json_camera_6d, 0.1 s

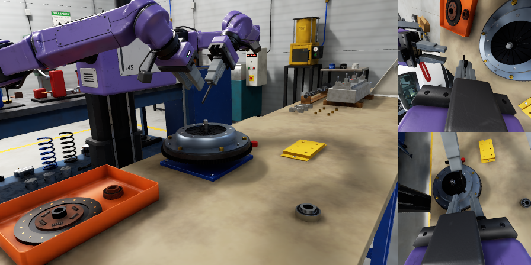R -13 -128 753, 45 50 74, 80 13 -58, 26. L 36 -152 832, -39 86 -34, 45 50 74, 5. Base. Camera 361, -5 -96 -28
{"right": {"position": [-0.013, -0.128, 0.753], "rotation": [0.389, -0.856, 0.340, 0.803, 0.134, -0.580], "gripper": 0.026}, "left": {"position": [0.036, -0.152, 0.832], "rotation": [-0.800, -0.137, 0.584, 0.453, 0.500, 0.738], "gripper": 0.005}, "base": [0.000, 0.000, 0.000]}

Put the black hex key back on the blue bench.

{"right": {"position": [-0.012, -0.125, 0.757], "rotation": [0.388, -0.856, 0.340, 0.803, 0.134, -0.580], "gripper": 0.026}, "left": {"position": [0.036, -0.152, 0.832], "rotation": [-0.800, -0.137, 0.584, 0.454, 0.498, 0.739], "gripper": 0.000}, "base": [0.000, 0.000, 0.000]}
